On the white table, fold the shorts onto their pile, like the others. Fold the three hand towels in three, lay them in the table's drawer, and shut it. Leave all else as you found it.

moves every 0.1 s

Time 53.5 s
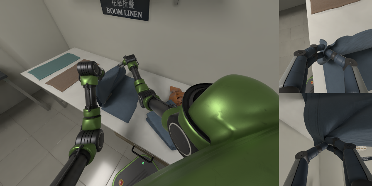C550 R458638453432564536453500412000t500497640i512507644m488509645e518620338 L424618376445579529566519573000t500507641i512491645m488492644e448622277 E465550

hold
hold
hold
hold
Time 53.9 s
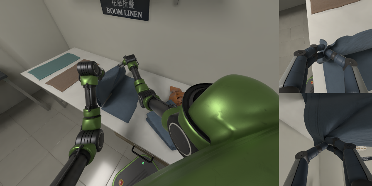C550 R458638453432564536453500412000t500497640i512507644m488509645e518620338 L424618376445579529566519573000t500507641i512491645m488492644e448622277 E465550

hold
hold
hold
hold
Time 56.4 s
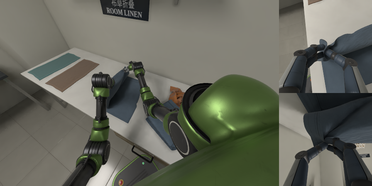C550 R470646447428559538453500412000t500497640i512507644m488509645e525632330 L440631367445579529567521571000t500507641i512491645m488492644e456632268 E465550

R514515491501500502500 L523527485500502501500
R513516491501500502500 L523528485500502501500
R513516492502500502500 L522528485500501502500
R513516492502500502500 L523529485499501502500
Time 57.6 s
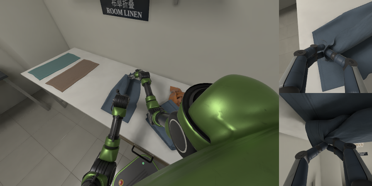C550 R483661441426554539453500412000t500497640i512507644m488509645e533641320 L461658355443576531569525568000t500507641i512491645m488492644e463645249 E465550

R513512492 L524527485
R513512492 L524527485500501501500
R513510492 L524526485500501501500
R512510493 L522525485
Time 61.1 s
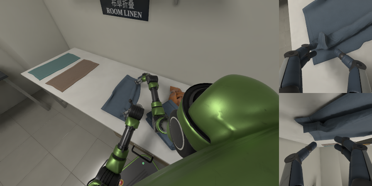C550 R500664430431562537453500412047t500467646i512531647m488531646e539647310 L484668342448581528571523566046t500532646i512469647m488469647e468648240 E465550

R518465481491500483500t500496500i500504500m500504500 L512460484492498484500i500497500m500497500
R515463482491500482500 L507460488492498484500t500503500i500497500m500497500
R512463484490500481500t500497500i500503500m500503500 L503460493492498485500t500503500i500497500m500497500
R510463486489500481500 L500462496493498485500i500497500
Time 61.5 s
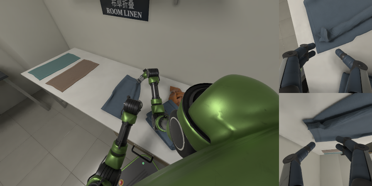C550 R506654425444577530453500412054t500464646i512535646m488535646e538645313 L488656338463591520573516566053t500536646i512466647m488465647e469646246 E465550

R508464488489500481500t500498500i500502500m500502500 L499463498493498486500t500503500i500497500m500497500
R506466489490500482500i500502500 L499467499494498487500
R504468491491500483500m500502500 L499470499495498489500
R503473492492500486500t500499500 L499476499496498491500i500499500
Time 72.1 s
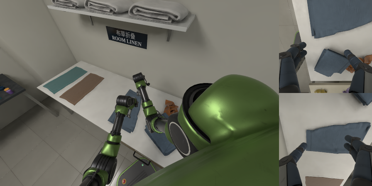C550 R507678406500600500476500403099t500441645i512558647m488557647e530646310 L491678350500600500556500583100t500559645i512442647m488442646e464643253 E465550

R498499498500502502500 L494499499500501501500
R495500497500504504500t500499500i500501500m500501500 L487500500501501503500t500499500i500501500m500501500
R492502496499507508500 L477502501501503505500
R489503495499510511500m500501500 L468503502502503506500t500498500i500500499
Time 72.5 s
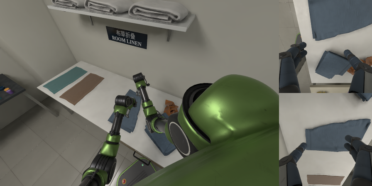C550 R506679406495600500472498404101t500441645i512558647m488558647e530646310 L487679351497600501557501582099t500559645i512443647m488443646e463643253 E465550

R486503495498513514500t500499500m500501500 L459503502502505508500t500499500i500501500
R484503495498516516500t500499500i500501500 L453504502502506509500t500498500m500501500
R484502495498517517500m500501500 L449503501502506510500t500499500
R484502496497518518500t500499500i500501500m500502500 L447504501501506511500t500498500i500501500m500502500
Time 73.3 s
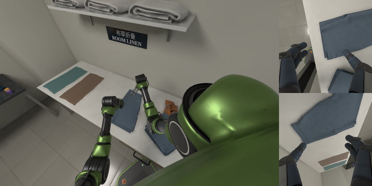C550 R496681404460592503444478420104t500439646i512560647m488560647e532647308 L456681352477597505566512574094t500556646i512444647m488444646e455644251 E465550

R486498499496519516500t500499500i500501500 L449502495500507510500
R487498500496519516500t500499500i500502500m500501500 L449502495500507510500i500501500
R488497500495519516500i500501500 L450501494500507510500i500501500m500501500
R489497500495519516500t500499500i500501500m500501500 L451501493500507510500t500499500m500502500
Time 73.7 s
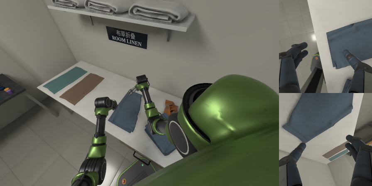C550 R491680405446584508434464434106t500438646i512561647m488561647e533647308 L440682351467594507570519569092t500555645i512446646m488445646e452645250 E465550

R491496501495519516500 L452501492499508509500i500502500
R491495502495519515500t500499500i500501500m500501500 L452501491499508509500t500498500i500501500
R492495503495520515500m500501500 L453501490499508509500t500499500i500502500m500501500
R493495503495520515500t500499500i500501500m500501500 L453501489499508509500t500498500i500501500m500502500
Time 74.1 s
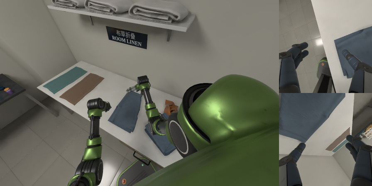C550 R488679406435575516429449452108t500437646i512562647m488562647e534648307 L425683349459591510573527563089t500554645i512447646m488447646e448646248 E465550

R494496503494520515500m500501500 L454501488498508509500t500499500i500502500
R496496503494520514500t500499500i500501500m500501500 L455501488498508508500t500498500i500501500
R497496503493520514500m500501500 L456501487498508508500t500499500i500501500
R498496504493520514500t500499500i500501500m500501500 L457501487498508508500i500502500m500501500
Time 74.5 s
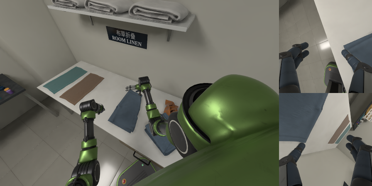C550 R487678408429565526429435471110t500436645i512563647m488563647e535648306 L411683345452587512576534555087t500552645i512448646m488448646e444646247 E465550

R499496504493520514500 L458501486498508508500
R500496504493520513500t500499500i500501500m500501500 L458501485498508508500t500498500i500501500m500502500
R501497504493520513500 L459501484498508507500t500499500i500501500
R501497504492520513500t500499500i500501500m500501500 L460501483497508507500t500498500i500502500
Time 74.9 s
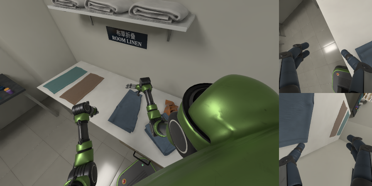C550 R487677410427558537436424492113t500434645i512564647m488564647e535649305 L398684341446583514577542548084t500551645i512449646m488450646e441647244 E465550

R503497504492520513500 L461500482497508507500t500499500i500501500
R504498504491520512500i500501500m500501500 L462500482497508507500t500498500i500501500m500502500
R505499504491520512500 L463501481497509506500t500499500i500501500
R506500503491521512500t500499500i500501500m500501500 L464501481497509506500t500498500
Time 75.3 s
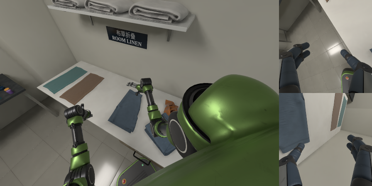C550 R488676412429552548447416512114t500434645i512565647m488565647e536649304 L386684336442580517578549539082t500550645i512451646m488451646e439648242 E465550

R507500503491521511500 L465501480497509505500t500499500i500501500
R508501502490521511500t500499500i500501500m500501500 L466501480497509505500i500502500m500501500
R508501502490520511500 L467502479497509505500
R509502501490520511500t500499500i500501500m500501500 L468502479497509505500t500498500
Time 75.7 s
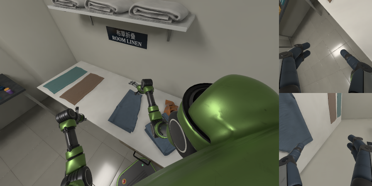C550 R490677413435549558462413532117t500432645i512566647m488566647e537650303 L375684330440577520579554529080t500549645i512452646m488452646e436648239 E465550

R509503501490520511500 L469502478497509505500t500499500m500501500
R510503501489520510500i500501500m500501500 L470501477497509505500t500498500i500501500
R511504500489520510500 L471501477497509505500t500499500m500502500
R511505499488520509500t500499500i500501500m500501500 L472502477497509504500t500499500
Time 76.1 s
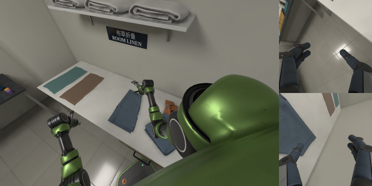C550 R494678414443550565481415548119t500432645i512567647m488567647e538650302 L366685324438575524578559520077t500547645i512453646m488453646e434649236 E465550

R512506498488520509500 L473502476496509504500i500502500
R512506497488520509500i500501500m500501500 L474503476496509503500t500499500i500501500
R512507496488520509500 L475503475497509503500i500502500m500502500
R512508495487520509500t500499500i500501500 L477503474497509503500t500499500i500501500m500501500
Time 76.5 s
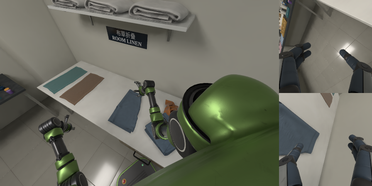C550 R498681414453554570501421561121t500431645i512568647m488569646e539650301 L358686317438574527578562509075t500547645i512454646m488454646e432649234 E465550

R512509494487520509500 L478503474497510503500i500502500m500502500
R512509493487520508500m500501500 L479503474497510503500t500499500i500501500
R512509492487520508500 L480503474497510502500i500502500
R512509491486520508500t500499500i500501500 L481503473497509502500t500498500i500501500
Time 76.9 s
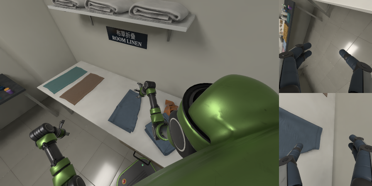C550 R501684412463560571522431569123t500430645i512569647m488570646e539651300 L351687309439573532577564499073t500546645i512456646m488455646e431650230 E465550

R512510490486520508500 L482503473497509501500i500502500m500501500
R512510489485519507500m500501500 L483503472497509501500i500501500
R511510488485519507500 L484504472497510501500t500495500i500504500m500504500
R511510487485519507500t500499500i500501500 L485504472497510501500t500499500i500501500m500501500
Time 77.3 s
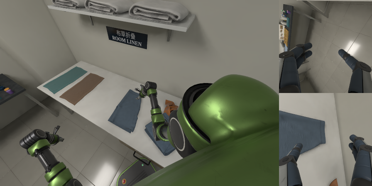C550 R505687409473569567542445573125t500429645i512570646m488571646e540651299 L346689301442573535575565489067t500542645i512458646m488457646e430650227 E465550

R510511485485519506500 L487504472497510501500i500501500m500501500
R510511484484519506500m500501500 L488503471497510501500t500500501i500501500m500501500
R510511483484519506500 L489503471498510501500
R509510482483518506500t500499500i500501500 L490504471498510500500t500499500
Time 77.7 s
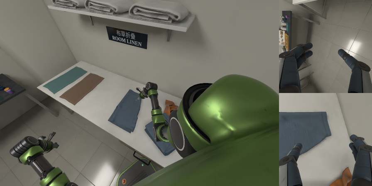C550 R509691404481578560560461570126t500428645i512571646m488572646e541652298 L342690292445574540573565479067t500542646i512459646m488458646e429651224 E465550

R509510481483518506500 L491504471498510500500t500496499i500503500m500503500
R508509480483518505500m500501500 L492504470498510500500t500500499i500501500m500500501
R507509479483518505500 L494504470498510500500t500500501m500501500
R506509478483518505500t500499500i500501500 L495504470498510499500t500500501i500501500m500501500
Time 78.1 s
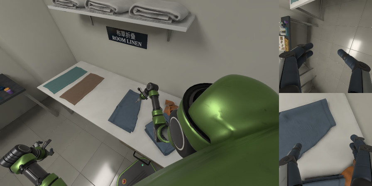C550 R511695398487587547575477563126t500427645i512572646m488573646e541652297 L340691283450575544570564470065t500541646i512460646m488459646e429651221 E465550

R506508477483517505500 L496504470499510499500t500499500m500502500
R506508477482517505500 L497504470499510499500t500500499m500501500
R505507476482517504500 L499504470499510499500t500496499i500503500m500503500
R504506475481517504500m500501500 L500503471499510499500t500499500i500501500m500501500
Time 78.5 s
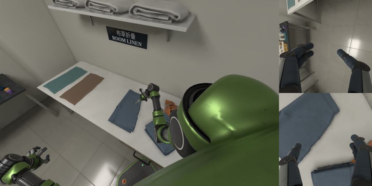C550 R513697391490594532586492550126t500426645i512573646m488573646e542652296 L339693274456576548567563462060t500539645i512462646m488461646e429652218 E465550

R503505476482515504500 L500503472499509499500t500496500i500503500m500503500
R503503478484514503500 L501503475500508499500t500501500i500500501m500501500
R502502482487511502500 L501502479500507499500i500500501
R501501486490508502500 L502501484500505499500i500499500m500499500
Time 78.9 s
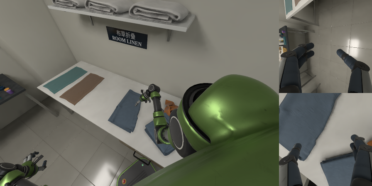C550 R513699384491598517593502538126t500426645i512573646m488574646e542653295 L339694267462576552564562456060t500539645i512462647m488462646e429652216 E465550

hold
hold
R501500498
hold
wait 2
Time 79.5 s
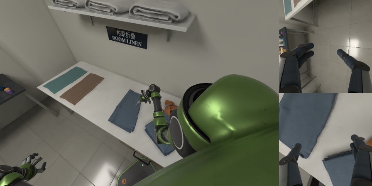C550 R513699382490599514594505535126t500426645i512573646m488574646e542653295 L339694266463577552564562454060t500539645i512462647m488462646e429652215 E465550

hold
hold
R501500500
hold
hold
R501499499 L501500499
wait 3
B500501495
B500502487
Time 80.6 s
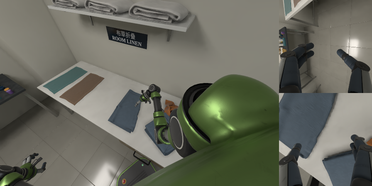C550 R514699382490599514593505535126t500426645i512573646m488574646e542653295 L339694266463577552564562454060t500539645i512462647m488462646e429652215 E465550

B500503477
B500504468
B500505459
B501506451
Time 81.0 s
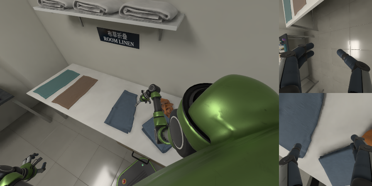C550 R514699382490599514593505535126t500426645i512573646m488574646e542653295 L339694266463577552564562454060t500539645i512462647m488462646e429652215 E465550

B501507443
B501508436
B501509430
B501510425
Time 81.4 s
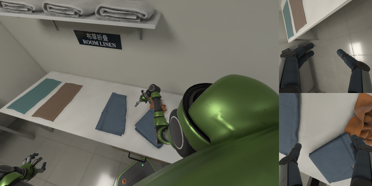C550 R514699382490599514593505535126t500426645i512573646m488574646e542653295 L339694266463577552564562454060t500539645i512462647m488462646e429652215 E465550

B501511421
B501511418
B501511416
B501510414
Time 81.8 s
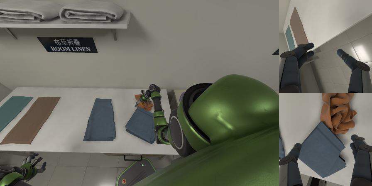C550 R514699382490599514593505535126t500426645i512573646m488574646e542653295 L339694266463577552564562454060t500539645i512462647m488462646e429652215 E465550

B501511415
B501511416
B501510419
B502509422
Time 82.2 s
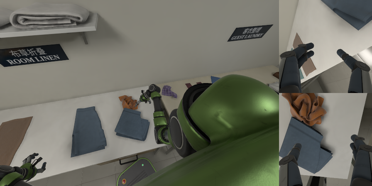C550 R514699382490599514593505535126t500426645i512573646m488574646e542653295 L339694266463577552564562454060t500539645i512462647m488462646e429652215 E465550

B501509428
L501499500 B501509433
B500508439
B501507446
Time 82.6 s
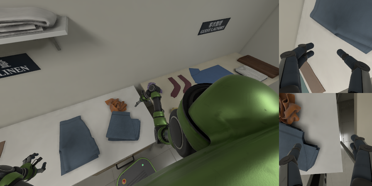C550 R514699382490599514593505535126t500426645i512573646m488574646e542653295 L339694266463577552564562454060t500539645i512462647m488462646e429652215 E465550

B500506455
B501505464
B500504472
B500502482
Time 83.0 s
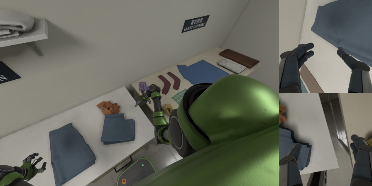C550 R514699382490599514593505535126t500426645i512573646m488574646e542653295 L339694266463577552564562454060t500539645i512462647m488462646e429652215 E465550

B500501491
hold
hold
hold
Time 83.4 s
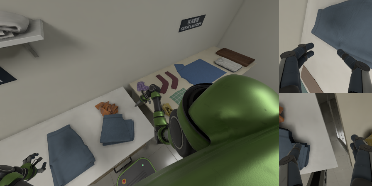C550 R514699382490599514593505535126t500426645i512573646m488574646e542653295 L339694266463577552564562454060t500539645i512462647m488462646e429652215 E465550

E505501
E526504
E558508
E590513
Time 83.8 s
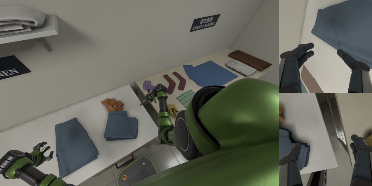C551 R533699380492599515597505523126t500426645i512573646m488574646e551652290 L346694287470577557557562446060t500539645i512462647m488462646e428652225 E472551

E609516
E608516
E587512
E554507
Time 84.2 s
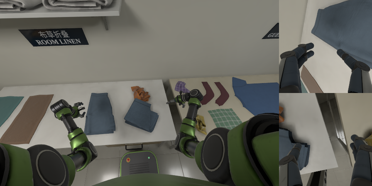C555 R593697357499599517598505481126t500426645i512573646m488574646e572651267 L384692349496577564530562428060t500539645i512462647m488462646e434651259 E497555

hold
hold
hold
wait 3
R495499502
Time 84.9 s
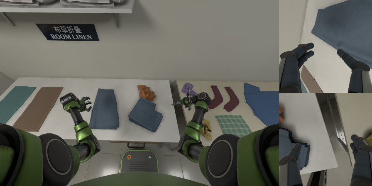C555 R600697351499599517597505475126t500426645i512573646m488574646e574651263 L391692356500577564526562426060t500539645i512462647m488462646e435651263 E500555

R488499506499501500500
R478499513498502500500
R469499519498503500500
R461499524497504500500
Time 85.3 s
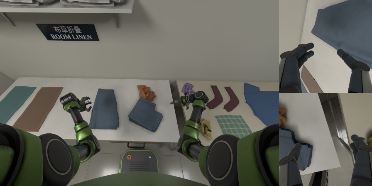C555 R595697355500599515596504473126t500426645i512573646m488574646e573651265 L391692356499577564526562426060t500539645i512462647m488462646e435651263 E500555

R455499527497504500500
R451499530497504501500
R449499531497504501500
R448499532497504501500
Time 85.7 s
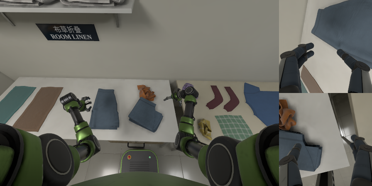C555 R581697364500599512595503469126t500426645i512573646m488574646e570650270 L391692356499577564526562426060t500539645i512462647m488462646e435651263 E500555

R448499531497505501500
R448499531497505501500
R448499531497504501500
R448498531497504500500
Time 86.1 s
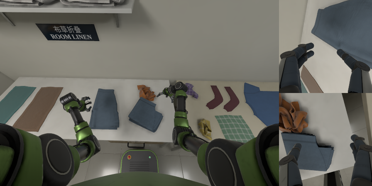C555 R565697374500600508593503464126t500426645i512573646m488574646e567647278 L391692356499577564526562426060t500539645i512462647m488462646e436651263 E500555

R448498531496504500500
R449498531496505500500
R450499531497505501500
R453499529497504501500
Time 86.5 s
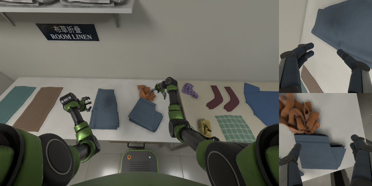C555 R549697384501600503591501460126t500426645i512573646m488574646e562642288 L391692356499577564526562426060t500539645i512462647m488462646e436651263 E500555

R457499526498503501500
R465498520498503500500
R474498515
R485498508
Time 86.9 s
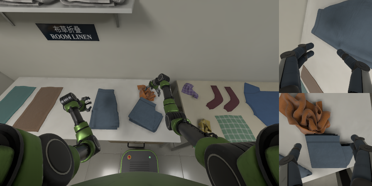C555 R537697391501600500590500456126t500426645i512573646m488574646e558636296 L391692356500577564526562426060t500539645i512462647m488462646e436651262 E500555

R493499504
hold
R500499499500500501500
hold
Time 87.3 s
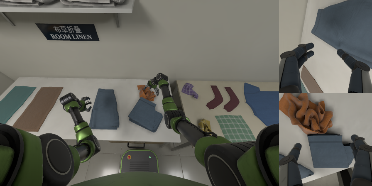C555 R534697392500600500590500456126t500426645i512573646m488574646e557635298 L391692356500577564526562426060t500539645i512462647m488462646e436651262 E500555

R501499499
hold
R501504499e500503502 L501503499e499504502
R501511499e500510502 L501510499e499511501
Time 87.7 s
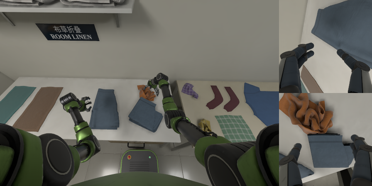C555 R534697392500600500590500456126t500426645i512573646m488574646e557635298 L391692356500577564526562426060t500539645i512462647m488462646e436651262 E500555

R501520499e500519502 L501520499e499520501
R501528499e500525502 L501529499e500526501
R501534499e500528502 L501534499e500529501
R500534499e500528502 L500534499e500530501
